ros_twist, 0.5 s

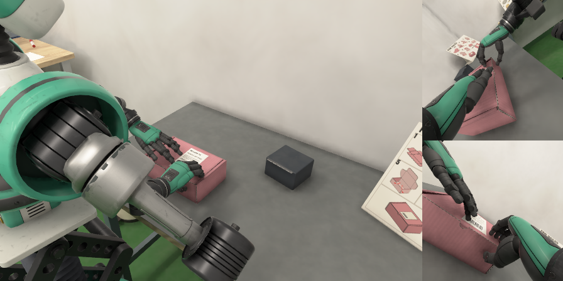R 379 -86 855, 62 6 -78, 78 9 63, 40, tips 15 19 125, 21 74 126, 4 74 125, -13 75 121, -27 77 109. L 375 82 845, 6 -19 -98, -22 96 -20, 21, tips 56 -104 74, 27 -143 97, 15 -136 118, -17 -145 97, -40 -123 85. Base. Camera -118 -642 1510, 61 56 -56, 68 -73 0

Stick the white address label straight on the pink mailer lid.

right_twist: {linear: {x: 0.000, y: 0.000, z: 0.000}, angular: {x: 0.00, y: 0.00, z: 0.00}}
right_gripper: {position: 0.040}
right_thumb: {thumb_x: 0.000, thumb_y: 0.000, thumb_z: 0.000}
right_index: {index_x: 0.000, index_y: 0.000, index_z: 0.000}
right_middle: {middle_x: 0.000, middle_y: 0.000, middle_z: 0.000}
right_ring: {ring_x: 0.000, ring_y: 0.000, ring_z: 0.000}
right_little: {little_x: 0.000, little_y: 0.000, little_z: 0.000}
left_twist: {linear: {x: 0.154, y: -0.041, z: -0.019}, angular: {x: 0.00, y: 0.00, z: 0.00}}
left_gripper: {position: 0.024}
left_thumb: {thumb_x: 0.000, thumb_y: 0.000, thumb_z: 0.000}
left_index: {index_x: 0.000, index_y: 0.000, index_z: 0.000}
left_middle: {middle_x: -0.013, middle_y: -0.025, middle_z: -0.018}
left_ring: {ring_x: 0.000, ring_y: 0.000, ring_z: 0.000}
left_little: {little_x: 0.000, little_y: 0.000, little_z: 0.000}
cmd_vel: {linear: {x: 0.000, y: 0.000}, angular: {z: 0.000}}
